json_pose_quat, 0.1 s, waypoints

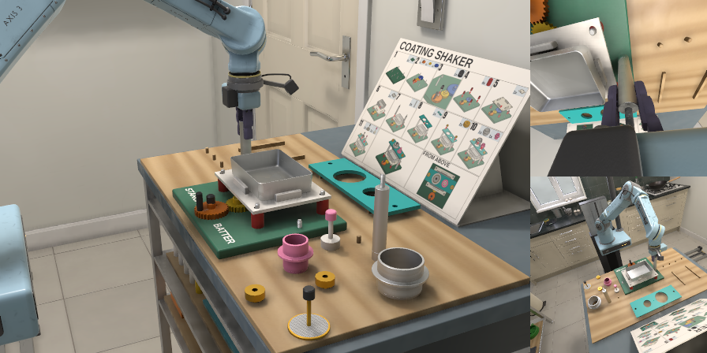R 621 178 994, 0 0 -100, -2 100 0, 20. Camera 201 -891 1367, 36 85 -38, 92 -40 -2
{"arm": {"position": [0.621, 0.178, 0.994], "rotation": [0.002, -0.010, 1.000, -0.001], "gripper": 0.020}}

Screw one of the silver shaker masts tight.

{"arm": {"position": [0.619, 0.180, 0.999], "rotation": [0.008, 0.107, 0.994, 0.001], "gripper": 0.000}}
